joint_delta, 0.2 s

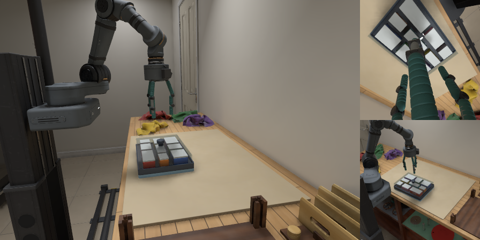R joints -51 81 15 117 -15 55 43, 423 -35 218, 0 -1 -100, -100 -5 0, 90. Torso joints 870. Base. Camera 356 -935 396, 17 96 -23, 98 -18 -3

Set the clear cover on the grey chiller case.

R503496499496497509498500
